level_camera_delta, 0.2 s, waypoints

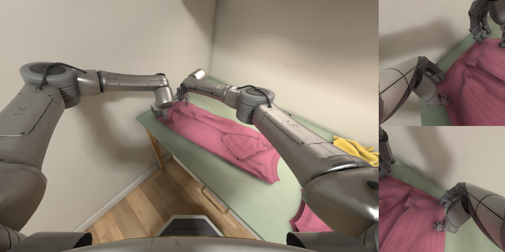R -40 554 698, 0 100 0, -66 0 75, 46, tips 14 20 134, 25 82 136, 6 81 135, -11 82 131. L -159 553 554, 0 100 0, 61 0 -79, 45, tips 14 -20 134, 25 -82 135, 7 -81 135, -11 -82 131. Base. Head 0 49. Camera 1333, 0 76 66, 100 0 0

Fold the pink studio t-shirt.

R501501499500500500490t501506500i500494500m500496500r500495500 L502503498500500500491t501496500i500503500m500505500r500505500 B500500500 E499500
